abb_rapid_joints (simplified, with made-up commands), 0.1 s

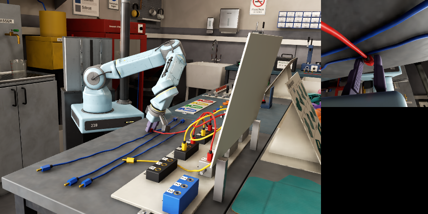R joints -57 67 -68 105 21 96 100, 472 114 16, -42 -13 -90, 32 -95 -1, 23. Torso joints 521. Camera 1506 -349 393, -87 43 -24, 43 90 4
MoveAbsJ [-56.8,67.3,-68.3,104.5,20.6,96.4,99.8], v10, fine, tool0;
g_MoveTo 22.5;
Set_torso [520.9];

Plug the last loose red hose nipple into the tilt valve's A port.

g_MoveTo 0.0;
